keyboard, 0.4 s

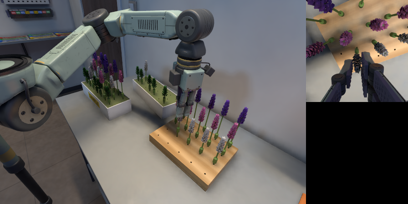R 99 299 398, 0 100 0, 32 0 -95, 14. Base. Camera 461, 1 56 83, 100 -2 0

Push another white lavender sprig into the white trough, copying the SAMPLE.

> a12 r46 w17 x3
